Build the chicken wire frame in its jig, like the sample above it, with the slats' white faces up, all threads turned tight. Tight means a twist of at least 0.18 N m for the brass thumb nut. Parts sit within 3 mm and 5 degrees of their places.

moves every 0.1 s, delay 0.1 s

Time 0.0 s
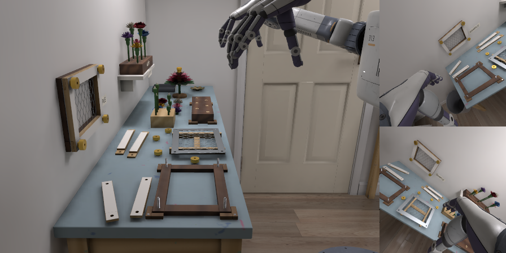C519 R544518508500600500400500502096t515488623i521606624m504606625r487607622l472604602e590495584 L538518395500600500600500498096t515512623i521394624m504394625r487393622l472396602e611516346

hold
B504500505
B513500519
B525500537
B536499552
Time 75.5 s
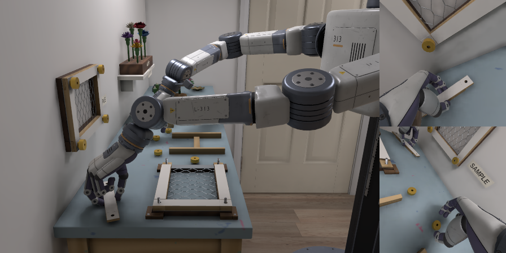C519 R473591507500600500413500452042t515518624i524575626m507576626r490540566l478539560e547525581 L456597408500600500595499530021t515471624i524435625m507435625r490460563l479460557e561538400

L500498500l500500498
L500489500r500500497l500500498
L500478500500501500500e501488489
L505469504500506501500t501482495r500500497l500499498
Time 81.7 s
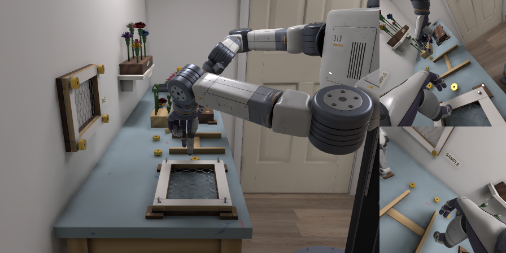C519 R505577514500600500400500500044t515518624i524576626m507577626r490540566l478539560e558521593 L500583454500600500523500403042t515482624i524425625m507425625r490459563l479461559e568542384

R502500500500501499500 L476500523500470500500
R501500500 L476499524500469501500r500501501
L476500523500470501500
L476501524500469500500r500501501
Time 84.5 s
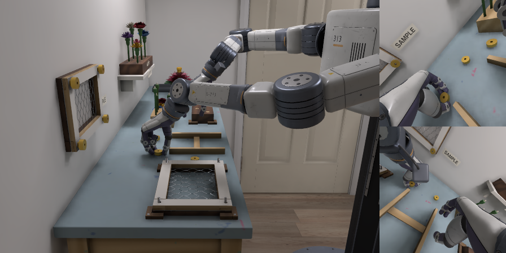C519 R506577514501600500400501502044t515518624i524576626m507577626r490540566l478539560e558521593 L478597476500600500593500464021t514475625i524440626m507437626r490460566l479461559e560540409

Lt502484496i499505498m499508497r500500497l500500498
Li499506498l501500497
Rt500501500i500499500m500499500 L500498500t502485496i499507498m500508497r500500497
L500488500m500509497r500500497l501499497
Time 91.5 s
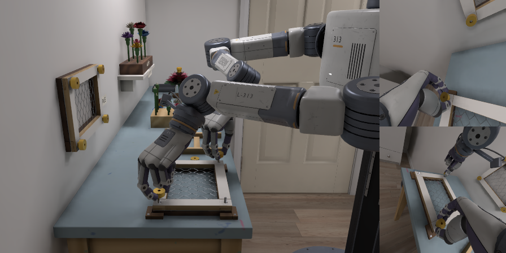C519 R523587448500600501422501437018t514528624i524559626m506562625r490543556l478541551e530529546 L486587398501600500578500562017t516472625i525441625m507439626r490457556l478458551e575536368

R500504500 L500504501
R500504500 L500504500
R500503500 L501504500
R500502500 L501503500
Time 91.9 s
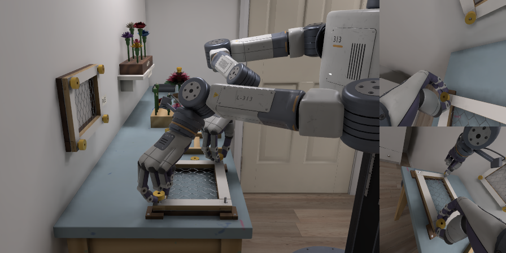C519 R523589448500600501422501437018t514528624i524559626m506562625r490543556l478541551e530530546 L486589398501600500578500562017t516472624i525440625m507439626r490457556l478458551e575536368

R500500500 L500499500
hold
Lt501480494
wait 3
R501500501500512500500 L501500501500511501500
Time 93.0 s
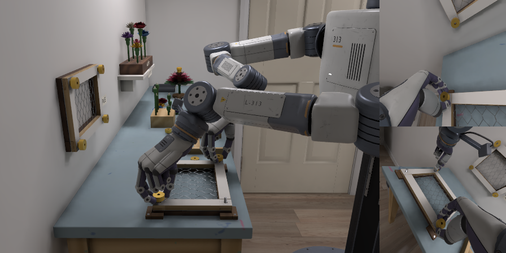C519 R522589448500600500405500470017t513528624i524560626m506562625r490543556l478541551e529534536 L486589398500600499595500530017t516471624i525440625m507438626r490457556l478458551e581536361

R501500501501535500500e498500465 L501500501501535500500
R501500500501521500500 L501500501500521500500t500481494
R501500500e499495490
Re499496498 L501500501500501500500
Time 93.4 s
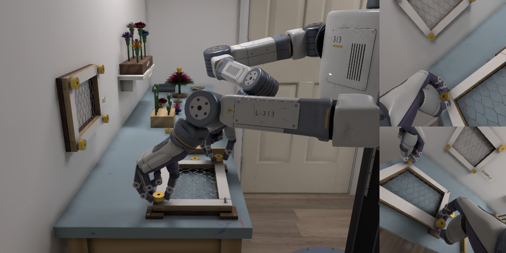C519 R522589448500600500401500510017t513528624i524560626m506562626r490543556l478541551e529534527 L486589398500600500600500490017t516471624i525440625m507438626r490457556l478458551e584535358

R501500500500500500500 L501500500
R501500500
Rt504514496i499492497m499492497l500501500 Lt500486496i498507498m499509497
Rt501505499i500497499m500497499l500501500 Lt500495499i499503499m500503499
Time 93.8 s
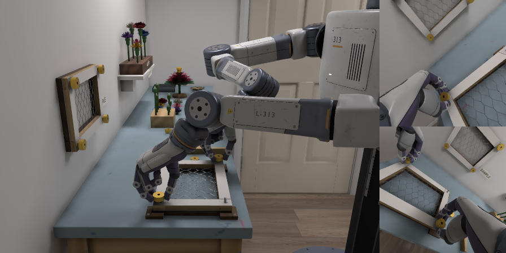C519 R522589448500600500401500510017t513528624i524560626m506562626r490543556l478541551e529533527 L486589399500600500599500490017t515471624i525440626m506438626r490457556l478458551e584535358

Rt500499500i500501500m500501500l500499500e499493499 Lt500501500i500499500m500499500
Rt500497500i499503500m500503500l500499500 Lt500503500i500497500m500497500
Rt500495500i500505500m500505500 Lt500505500i500495500m500496500
Rt501492500i500512499m500509499r500498504l501499503 Lt500508500i500489499m500491499r500501502l501502502
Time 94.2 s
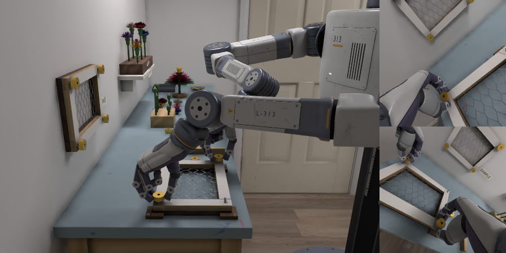C519 R523589448500600500401500510025t513525624i524563626m506566626r490543556l478541551e528532526 L486589398500600500599500490024t515475625i525436626m506434626r490457556l478458551e584535358

Rt502497500i499511499r500499504 Lt500504500i499491500r500502506l500501503
Ri499505499m500503499r500498507l501499506 Lt500501500i499496500m500496500r500501504l500502505
Rr500499504 Ll500501503
Ri500498500m500499500r500500503l500500502e499495499 Lm500501500r500500502
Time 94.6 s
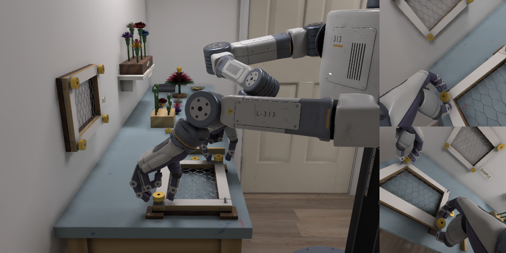C519 R523589448500600500401500510035t515521624i523572625m506572625r490541563l478539557e528532526 L486589398500600500599500490035t515478625i524428625m506428626r490459561l478460556e584535358

Rt500501500r500500502l500500502 Ll501500502
Rr500500502 L500499500r500500502
Rr500500502 Lr500500502
Rr500500502l501500501 Lr500500502l500500502
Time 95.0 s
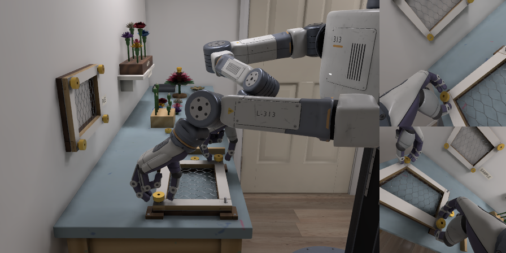C519 R523589448500600500401500510034t515522624i523571625m506571625r490541565l478539559e528530526 L486589398500600500599500490035t515478625i524429625m506428625r490459563l479460558e584535358

R502500499 L500501502
R508500489 L495501511r500501501
R513500484e500491477 L490500516r500501501
R511500505e498483497 L490500495
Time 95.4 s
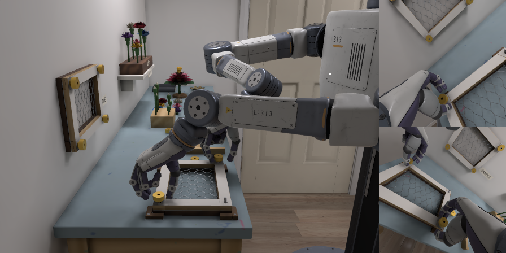C519 R525589445500600500401500510036t515522624i523571625m506576626r490541566l479539559e528529521 L484589402500600500599500490035t515478625i524429625m506428625r490460565l479460559e581535361

R505500530e498487525 L496500470r500500501
R492501530m499492499 L512499470
R479501513 L524499486t494494499
R479500484m500499500 L522501516
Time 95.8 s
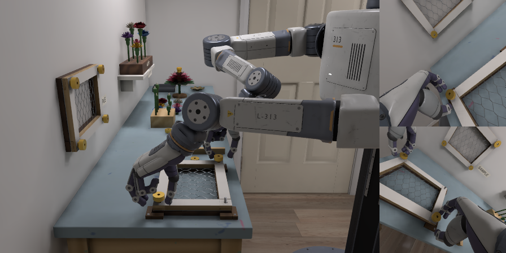C519 R522589453500600500400500510033t515522624i524572625m506571625r490541566l479539559e527525530 L488589394500600500599500490035t515479625i524428626m506428625r490460566l479460559e587535355

R490500466m500501500 L509501534t500499500e493500506
R510500471 L491502532i500508499
R523499489500501500500t504505500 L479502514i500505499m501507498
R522500518t501501500 L480499484i500501500m500503499
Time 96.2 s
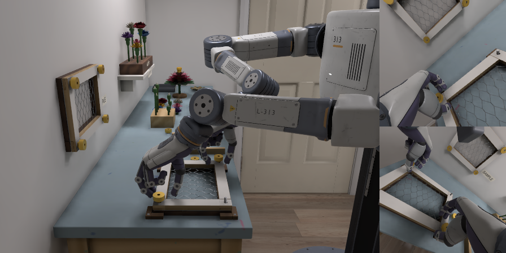C519 R525589443500600500401500510034t515522624i524571625m506572625r490541566l479539559e528526520 L485590403500600500599500490034t515478625i524429625m506428625r490460566l479460559e582536360

R509500536 L491499467
R491501531m499492498 L510499470
R478501512 L523499487t495494499
R479500484m500499500 L522500516500501500500t499498500
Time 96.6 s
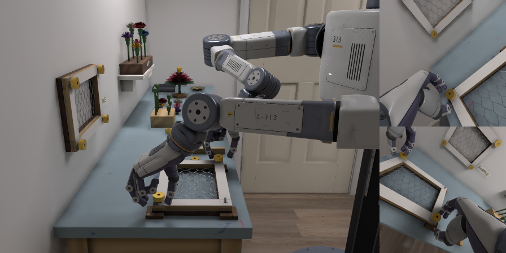C519 R522589453500600500401500511034t515522624i524572625m506571625r490541566l479539559e527525530 L488589394500600500599500490034t515478625i524428626m506429625r490460566l479460559e587535355

R491500466 L509501535e495500505
R510500471 L491502532e482499516
R523499490t504505500 L479502514i500505499e480499519
R522500518t501502500 L480499485i500501500
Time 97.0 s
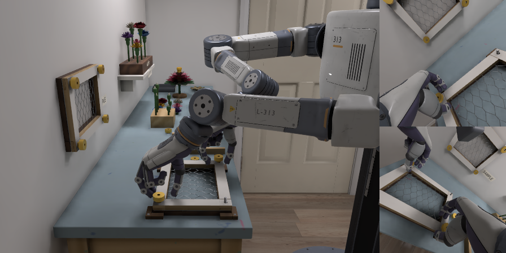C519 R524589443501600500401501511034t515522624i524571625m506571625r490541566l479539559e528526520 L485590403500600500599500489033t515477625i524429625m506429625r490460566l479460559e582535360

R510500536 L491499468
R492501530 L510500470i500499500
R478501511 L523500486t494495499
R478500484 L522500516t499498499
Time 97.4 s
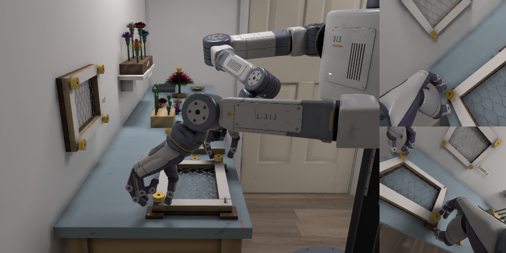C519 R522589453500600500401500511033t515523624i524572625m506571625r490541566l479539559e527524530 L488589394500600500599500489034t515478625i524428625m506429625r490460566l479460559e587535355

R491500466 L509501535
R510499470t503502500 L492502533i500508499e484500515
R523500488t505505500 L479502515t500501500e479497519
R522500518t501501500 L479499484i500501500
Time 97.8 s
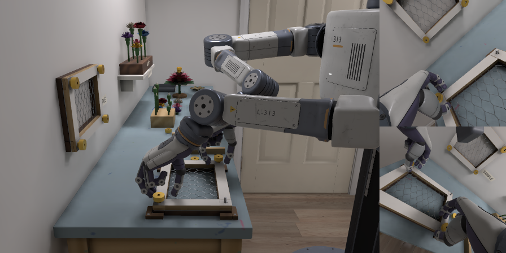C519 R524589443501600500401501511034t515522624i524571625m506571625r490541566l479539559e528525519 L485590403500600500599500489033t515477624i524429625m506429625r490460566l479460559e582535360

R509500537 L491499467
R492501531 L510499470t498499500
R479501510e500500517 L523499487t495494499
R479500483 L522501516t499498500
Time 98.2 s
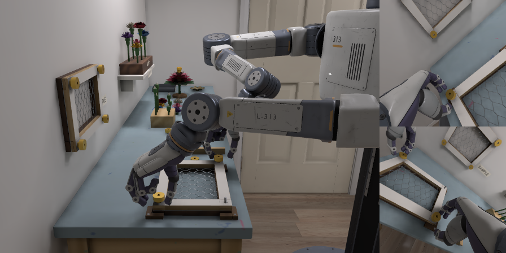C519 R522589453500600500401500511034t515522624i524572625m506571625r490541566l479539559e527525530 L488589394500600500599500489034t515478624i524428625m506429625r490460566l479460559e586535355

R491500466 L510502535
R509499471 L492502533i500508499
R523500490 L479502514
R522500518 L479499484i500501500
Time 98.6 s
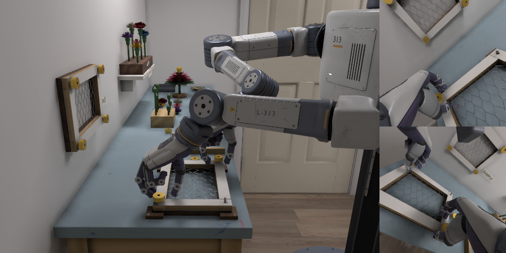C519 R524589443501600500401501511034t515522624i524571625m506571625r490541566l479539559e528526520 L485589403500600500599500489034t514478624i524429625m506429625r490460566l479460559e582536360

R510500536 L491500467e504496495
R492501531 L510500470i500499500e516496483
R479501512m499496499 L523499486t495494499e521498480
R479500484m500499500 L522500516t499498499e510501491
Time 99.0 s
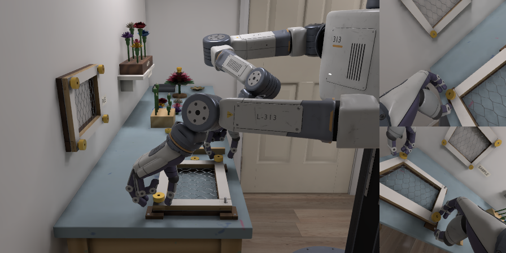C519 R522590453500600500401500511034t515522624i524572625m506571625r490541566l479539559e527525530 L488589394500600500599500489034t515478624i524428625m506429625r490460566l479460559e586535355

R490500466 L509501535e494502506
R509500471 L491502532t501501500i501509499
R523499489 L479501515
R522500518 L480499485i500501500
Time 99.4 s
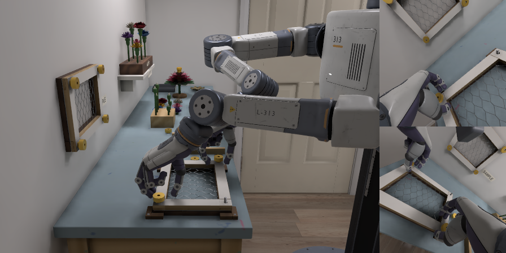C519 R524589443501600500401501511034t515522624i524571625m506571625r490541566l479539559e528526519 L485590403500600500599500489034t515478624i524429625m506429625r490460566l479460559e582536360

R509500536 L491499467
R492501531 L510499470
R479501511 L524499487t496494499
R479500484 L522500517t499498500
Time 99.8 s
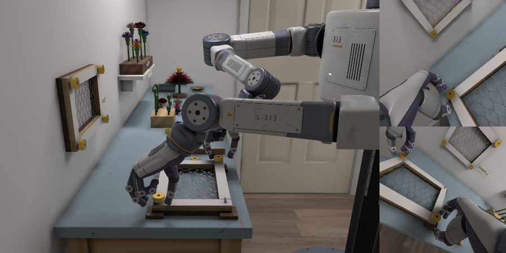C519 R522590453500600500401500511034t515522624i524572625m506571625r490541566l479539559e527524530 L488589394500600500599500489035t515478624i524428625m506429625r490460566l479460559e587536355

R490500468 L510501534e496500504
R503499482 L497502522i500509499e489498509
R511499506t504506499 L488502500
R511499512t501502500 L489499490i500501500m501506499
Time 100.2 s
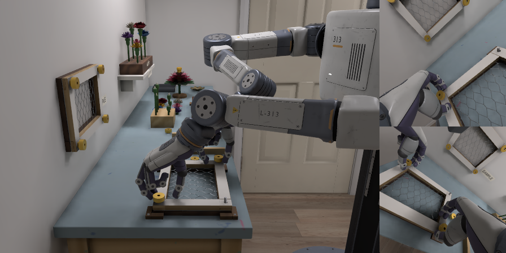C519 R522590447501600500401501511034t515522624i524571625m506571625r490541566l479539559e527525524 L487590400500600500599500489034t515478624i524429625m506428625r490460566l479460559e584536357

Lm500502500
R500500500 Li500499500
Rt500499500 Lm500499500
R501500499 L499500502m500499500
